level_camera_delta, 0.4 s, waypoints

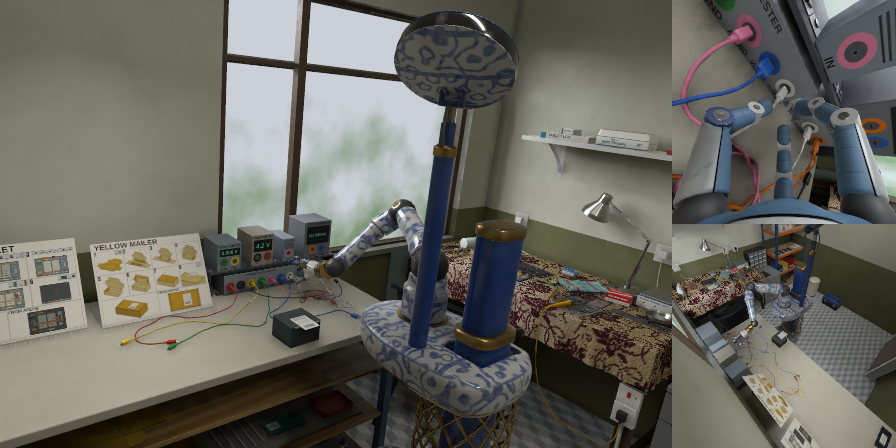R -83 752 1942, -54 44 72, 57 -44 69, 30, tips 0 -23 146, 20 12 146, -20 12 146. Base. Camera 818, 2 26 97, 100 -9 0

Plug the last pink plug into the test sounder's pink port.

R521484480486525491492t500501500i498498500m502499500 B500500500
